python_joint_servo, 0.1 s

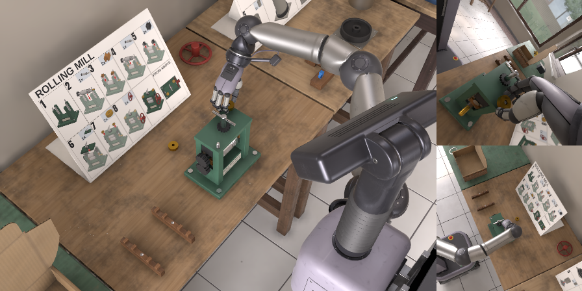R joints 119 53 50 69 -31 -81 -91, 517 -257 195, 0 0 -100, -6 100 0, 26, tips 13 20 105, 18 59 106, 4 59 105, -10 58 102. Torso joints 732. Base. Camera -21 465 1241, 37 -46 -81, -78 -62 0
arm.servo_j([2.083, 0.916, 0.873, 1.200, -0.537, -1.407, -1.583])
arm.gripper.move(0.026)
arm.move_thumb(0.013, 0.020, 0.105)
arm.move_index(0.018, 0.059, 0.106)
arm.move_middle(0.004, 0.059, 0.105)
arm.move_ring(-0.010, 0.058, 0.102)
torso.move(0.732)
base.move(0.000, 0.000, 0.000)

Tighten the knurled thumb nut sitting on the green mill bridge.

arm.servo_j([2.178, 1.038, 0.835, 1.392, -0.635, -1.172, -1.245])
arm.gripper.move(0.010)
arm.move_thumb(0.013, 0.026, 0.104)
arm.move_index(0.018, 0.055, 0.105)
arm.move_middle(0.004, 0.058, 0.105)
arm.move_ring(-0.010, 0.054, 0.102)
